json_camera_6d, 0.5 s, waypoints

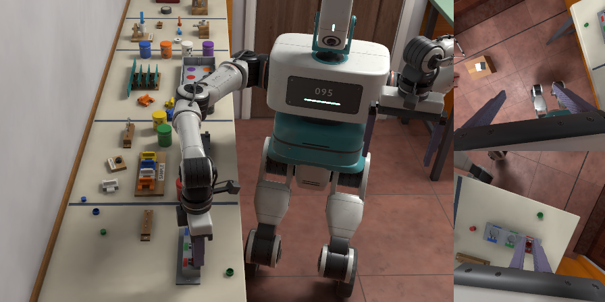R -68 250 1243, -2 80 60, 20 59 -78, 18. L 393 9 1221, -2 79 61, -97 -16 18, 128. Base. Camera 1008, 2 -79 -61
{"right": {"position": [-0.068, 0.250, 1.243], "rotation": [0.979, -0.108, 0.173, 0.203, 0.594, -0.778], "gripper": 0.018}, "left": {"position": [0.393, 0.009, 1.221], "rotation": [-0.237, 0.588, -0.773, -0.971, -0.158, 0.178], "gripper": 0.128}, "base": [0.000, 0.000, 0.000]}

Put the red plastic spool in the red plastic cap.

{"right": {"position": [-0.068, 0.243, 1.242], "rotation": [0.979, -0.106, 0.174, 0.202, 0.597, -0.777], "gripper": 0.033}, "left": {"position": [0.392, 0.010, 1.221], "rotation": [-0.237, 0.588, -0.773, -0.971, -0.158, 0.178], "gripper": 0.128}, "base": [0.000, 0.000, 0.000]}
